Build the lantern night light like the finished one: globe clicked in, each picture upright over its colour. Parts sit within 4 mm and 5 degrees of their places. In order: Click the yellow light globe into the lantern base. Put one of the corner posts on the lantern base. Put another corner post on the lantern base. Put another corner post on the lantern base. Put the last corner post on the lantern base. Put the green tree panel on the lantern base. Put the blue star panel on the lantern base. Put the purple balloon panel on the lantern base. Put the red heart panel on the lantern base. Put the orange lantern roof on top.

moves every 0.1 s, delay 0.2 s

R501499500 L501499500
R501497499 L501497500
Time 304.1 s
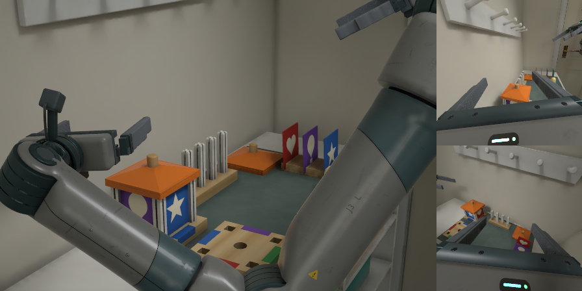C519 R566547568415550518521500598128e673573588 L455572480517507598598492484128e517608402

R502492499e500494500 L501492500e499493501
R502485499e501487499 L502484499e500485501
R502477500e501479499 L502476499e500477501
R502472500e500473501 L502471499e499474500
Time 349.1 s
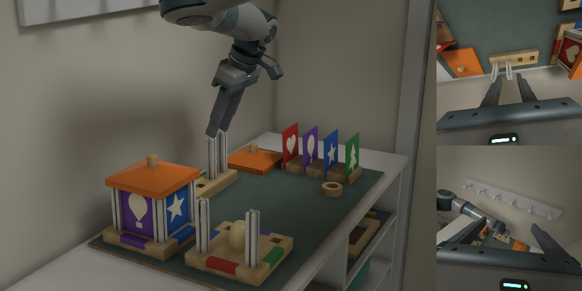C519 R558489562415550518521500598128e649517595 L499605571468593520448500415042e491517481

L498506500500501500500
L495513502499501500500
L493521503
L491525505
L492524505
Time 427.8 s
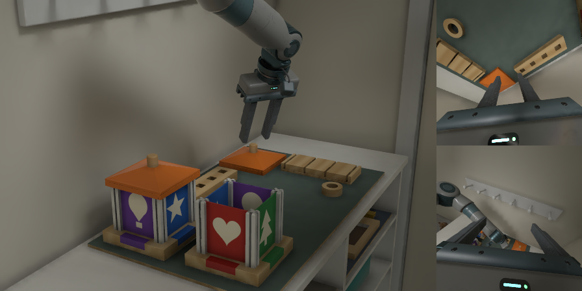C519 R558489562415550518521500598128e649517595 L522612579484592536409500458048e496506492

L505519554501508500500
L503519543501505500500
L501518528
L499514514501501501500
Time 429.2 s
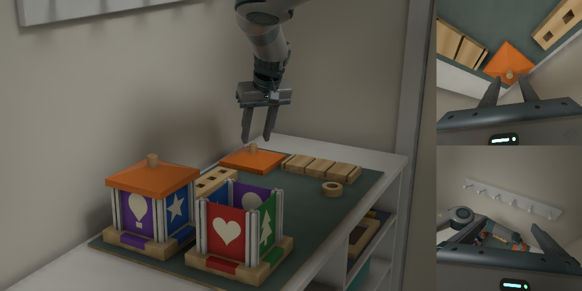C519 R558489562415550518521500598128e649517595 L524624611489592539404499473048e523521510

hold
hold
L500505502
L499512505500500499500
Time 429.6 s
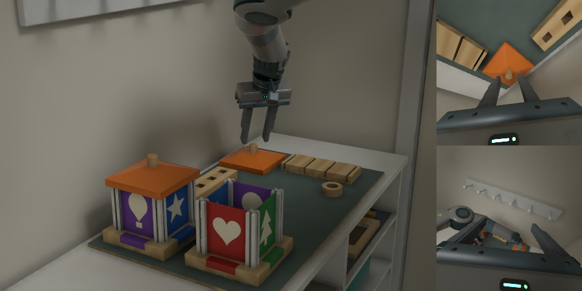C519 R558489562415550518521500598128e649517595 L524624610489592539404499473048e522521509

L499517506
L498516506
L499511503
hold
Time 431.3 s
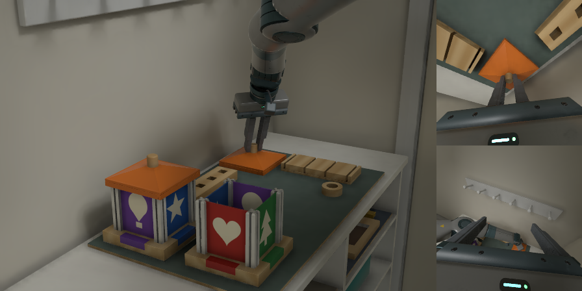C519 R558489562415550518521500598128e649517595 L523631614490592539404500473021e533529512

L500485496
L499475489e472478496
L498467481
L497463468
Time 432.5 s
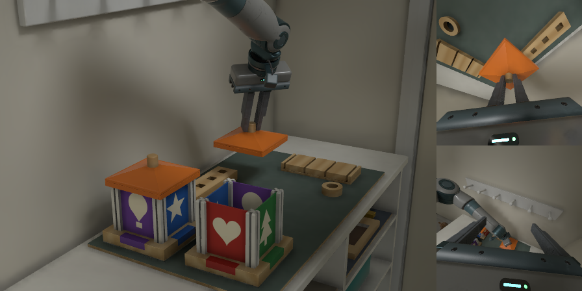C519 R558489562415550518521500598128e649517595 L519605578489591540404500472021e491500487

L493480436499499499500e471483454
L494482435e474485453
L493483435499499500500e476489450
L494485435e479492449
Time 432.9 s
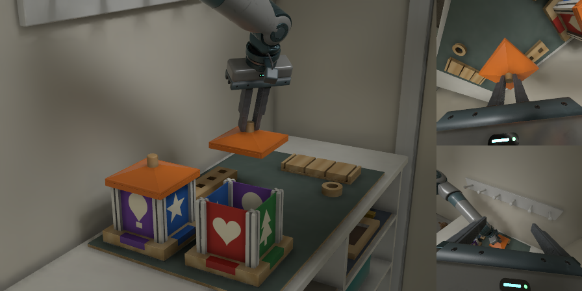C519 R558489562415550518521500598128e649517595 L517599558489591539404501471021e482496474

L493486435e481493446
L494487435500499500500e484495444
L494489434e486496440
L494490434e490495440
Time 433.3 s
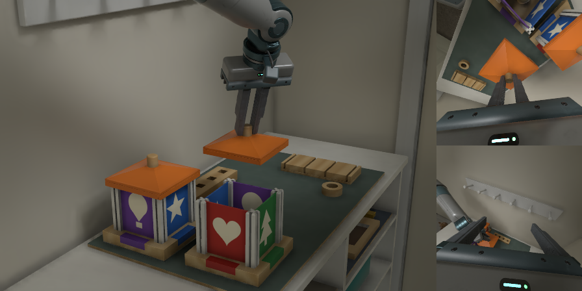C519 R558489562415550518521500598128e649517595 L514593534488591539404500470021e473492455

L493492434499499500500
L494495436e497505432
L494499438e501511426
L495506447e504511438
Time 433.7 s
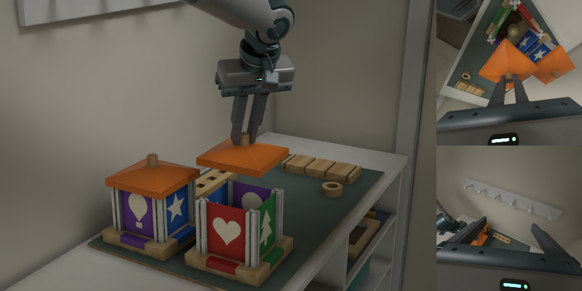C519 R558489561415550518521500598128e649517595 L512590510488591539405500469021e469490431

L497513461
L499515478
L500512491
L501506498
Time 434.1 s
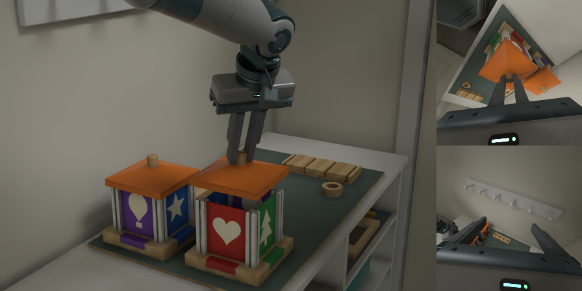C519 R557489561415550518521500598128e649517595 L510593493488591539405500469021e470494408

hold
hold
hold
hold
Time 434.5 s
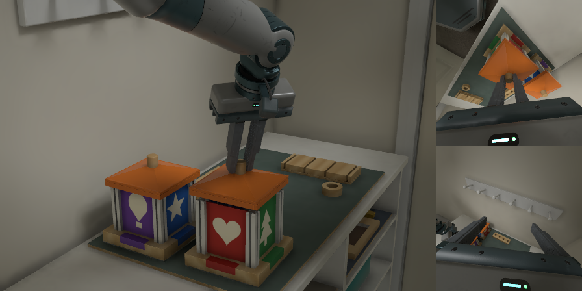C519 R557489562415550518521500598128e649517595 L509596492488592538405500469021e470496406

hold
L502499501
L503499502
hold
hold
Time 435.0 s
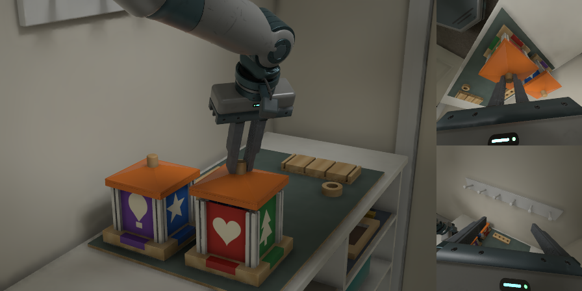C519 R557489561415550518521500598128e649517595 L509596491488592538405500469021e470496407

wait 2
L501501500
L501503500
L501505500
L501505500
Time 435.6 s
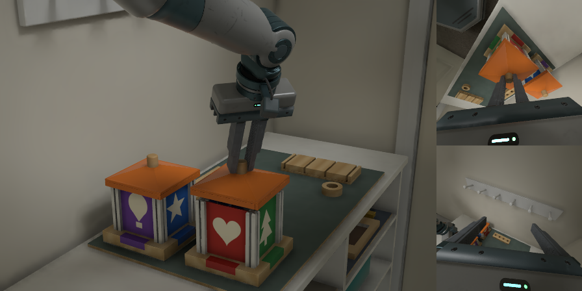C519 R557489561415550518521500598128e649517595 L510596492488592538405500469021e470497407

L501505500
L501505500
L501505500
L501505500
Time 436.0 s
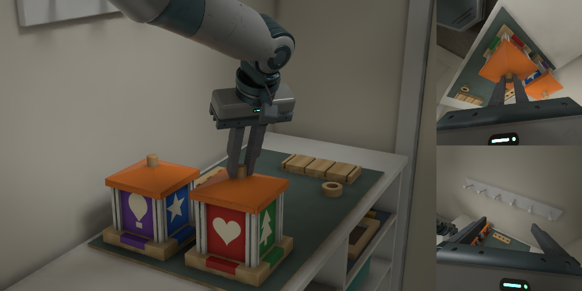C519 R557489561415550518521500598128e649517595 L510598492488592538405500469021e470498408

L501505499
L501505499
L502503499
L502501500
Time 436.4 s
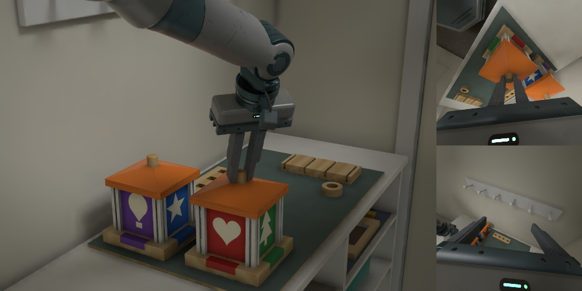C519 R557489561415550518521500598128e649517595 L510601492488592538405500469021e470499409

L501499499
hold
hold
hold
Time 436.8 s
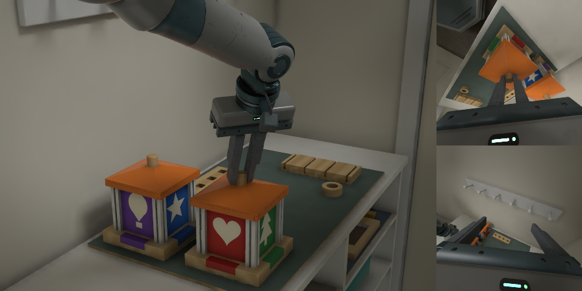C519 R558489561415550518521500598128e649517595 L510601492488591538405500469021e470499409

hold
hold
L502499500500500500527
hold
hold
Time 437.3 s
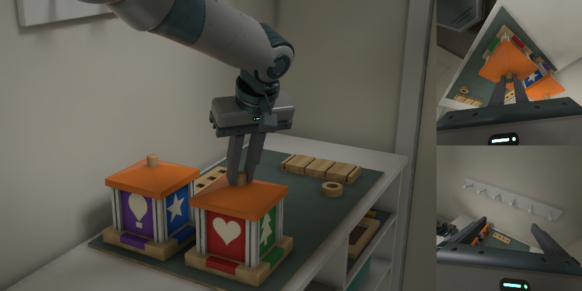C519 R557489561415550518521500598128e649517595 L509601492488591538405500469021e470499408

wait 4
L501498499
L502494498
L503488495
L504478491500500500540
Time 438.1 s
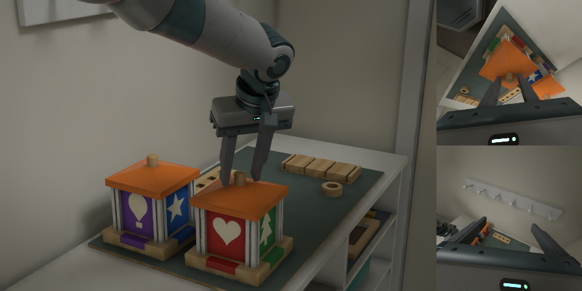C519 R557489561415550518521500598128e649517595 L510601492488592538405500469048e470499409

L506465485500500500540
L506463485500500500540
L505475489500500500520
hold
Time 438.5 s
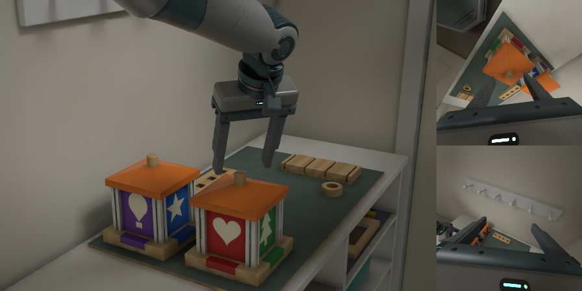C519 R557489561415550518521500598128e649517595 L511591487488592538405501469089e471495401

hold
hold
L501499501
hold
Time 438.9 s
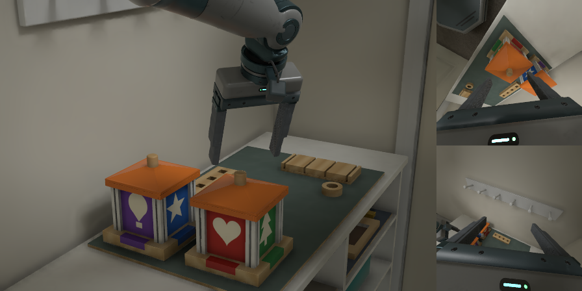C519 R557489561415550518521500598128e649517595 L511588486488592538405501469101e472494399

hold
hold
hold
hold
